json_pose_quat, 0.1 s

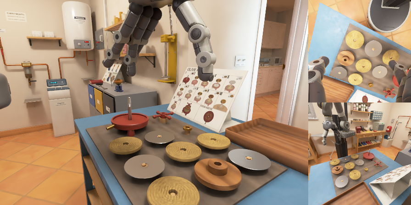R 317 -397 306, 0 0 -100, 0 100 0, 144, tips 0 -85 177, 30 122 160, 0 82 179, -30 122 159. Base. Camera 21 -589 324, 79 57 -24, 58 -81 -1
{"arm": {"position": [0.317, -0.397, 0.306], "rotation": [0.000, 0.000, -1.000, 0.000], "gripper": 0.144, "thumb": [0.000, -0.085, 0.177], "index": [0.030, 0.122, 0.160], "middle": [0.000, 0.082, 0.179], "ring": [-0.030, 0.122, 0.159]}, "base": [0.000, 0.000, 0.000]}

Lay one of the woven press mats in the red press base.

{"arm": {"position": [0.316, -0.399, 0.286], "gripper": 0.129, "thumb": [0.000, -0.077, 0.176], "index": [0.030, 0.125, 0.156], "middle": [0.000, 0.072, 0.178], "ring": [-0.030, 0.125, 0.156]}}
